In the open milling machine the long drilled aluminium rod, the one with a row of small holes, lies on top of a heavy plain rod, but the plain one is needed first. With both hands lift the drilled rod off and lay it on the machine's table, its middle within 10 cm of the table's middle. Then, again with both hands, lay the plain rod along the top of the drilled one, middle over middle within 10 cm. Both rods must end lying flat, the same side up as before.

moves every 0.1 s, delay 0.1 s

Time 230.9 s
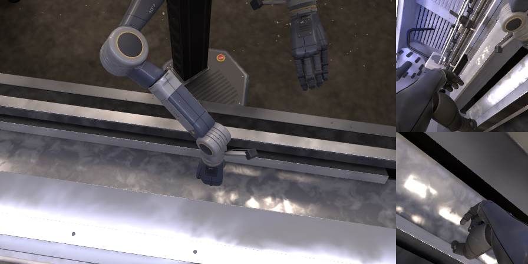C568 R517769327511588546487547413020t516523624i516572625m506543574r490540565l479539559e458674370 L568693367536587466514531594076t515499625i521408626m504407625r488407622l473409609e619660454

Rt500514497i501484497m500500499r500500499l500500499
R500500502t499495501i498505501m500500501r500500501l500500501
R503503502501500499500r500500501
R506507504504500499500
R512514507508500498500i500503501
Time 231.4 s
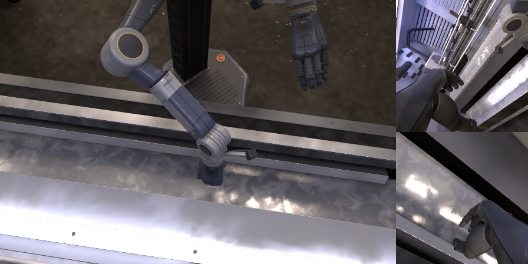C568 R518771327512587548488550414017t515524624i515570625m506543574r490540566l479539560e459676369 L568693367536587466514531594076t515499625i521408626m504407625r488407622l473409609e619660454

R516521509511501498500
R517524510514501497500t500499500
R516524511516501497500
R513523512516501497500
R509519512515501496500
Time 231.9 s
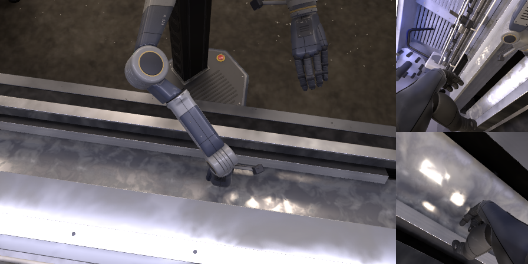C568 R527783333517569570490572431019t515523624i515571626m506543574r490540566l479539560e472693369 L568693367536587466514531594076t515499625i521408626m504407625r488407622l473409609e619660454

R504512509511500497500
R501505506506500499500
R500501503
R500500502500500500500
hold
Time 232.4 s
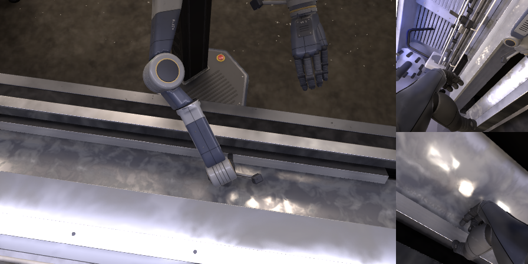C568 R528787336520560577492580440019t515523624i515571626m506543574r490540566l479539560e479699370 L568693367536587466514531594076t515499625i521408626m504407625r488407622l473409609e619660454

R500499502500500500500
R500498501
hold
R500499503
R501502506
R501504510e499499500
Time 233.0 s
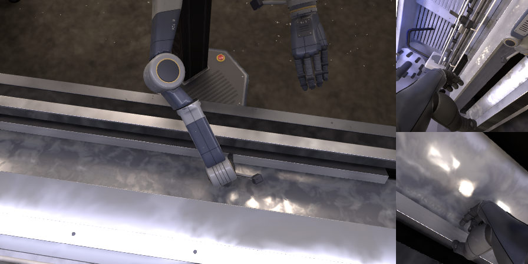C568 R528787336520560577492580440019t515523624i515571626m506543574r490540566l479539560e478699370 L568693367536587466514531594076t515499625i521408626m504407625r488407622l473409609e619660454

R501505512
R501504513
R502504514i499502500
R502505517502500500500i499503500
R503505521504499500500i499503500
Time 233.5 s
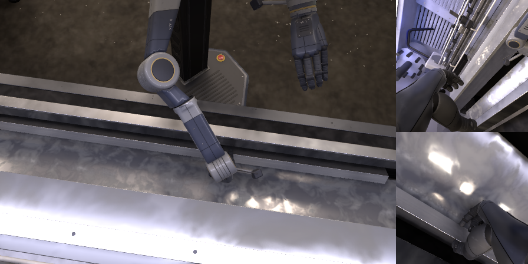C568 R529788339521562576491578438018t515523624i515569625m506543574r490540566l479539560e474698370 L568693367536587466514531594076t515499625i521408626m504407625r488407622l473409609e619660454

R503506524 L501499503
Ri499502501
R503507522
hold
R503508522506499500500
